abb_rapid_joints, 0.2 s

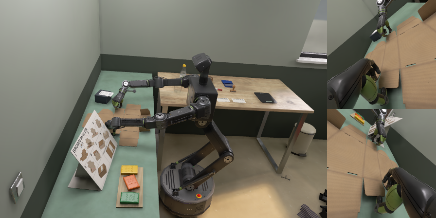R joints 71 25 -64 41 107 -61 -65, 664 -158 23, 10 17 -98, 41 89 20, 25, tips 15 18 108, 17 73 107, 6 43 74, -10 40 66, -21 39 60. L joints 79 24 -88 34 134 -58 -74, 669 158 22, 9 -19 -98, -39 90 -21, 27, tips 14 -16 109, 16 -73 108, 6 -44 74, -10 -41 66, -21 -40 59. Torso joints 403. Base. Camera 458 1694 1130, -8 -86 -50, -100 4 9
T_ROB_R: MoveAbsJ [71.0,24.8,-63.7,41.0,107.4,-61.0,-64.7], vmax, fine, tool0;
T_ROB_R: g_MoveTo 25.1;
T_ROB_R: Set_thumb [14.8,17.9,107.5];
T_ROB_R: Set_index [16.8,72.7,107.5];
T_ROB_R: Set_middle [6.3,43.3,74.2];
T_ROB_R: Set_ring [-10.1,39.9,66.1];
T_ROB_R: Set_little [-21.1,39.4,59.9];
T_ROB_L: MoveAbsJ [79.0,23.6,-88.2,34.1,133.8,-57.8,-74.5], vmax, fine, tool0;
T_ROB_L: g_MoveTo 26.7;
T_ROB_L: Set_thumb [14.1,-16.5,108.7];
T_ROB_L: Set_index [16.5,-72.7,107.9];
T_ROB_L: Set_middle [6.0,-43.6,74.3];
T_ROB_L: Set_ring [-9.7,-40.7,66.1];
T_ROB_L: Set_little [-21.1,-39.6,59.5];
Set_torso [402.7];
Set_base [0.0,0.0,0.0];

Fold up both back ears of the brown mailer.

T_ROB_R: MoveAbsJ [72.8,24.2,-65.0,43.7,106.9,-60.4,-60.3], vmax, fine, tool0;
T_ROB_R: g_MoveTo 8.9;
T_ROB_R: Set_thumb [19.0,23.9,105.8];
T_ROB_R: Set_index [16.8,72.6,107.4];
T_ROB_R: Set_middle [6.3,43.4,74.1];
T_ROB_R: Set_ring [-10.2,39.9,66.0];
T_ROB_R: Set_little [-21.6,39.5,59.6];
T_ROB_L: MoveAbsJ [81.0,23.5,-88.6,37.9,132.7,-56.6,-70.0], vmax, fine, tool0;
T_ROB_L: g_MoveTo 10.1;
T_ROB_L: Set_thumb [19.1,-25.1,105.6];
T_ROB_L: Set_index [16.3,-72.5,107.8];
T_ROB_L: Set_middle [6.6,-43.9,74.5];
T_ROB_L: Set_ring [-9.7,-40.7,66.2];
T_ROB_L: Set_little [-20.9,-39.6,59.5];
Set_base [0.0,0.1,0.0];
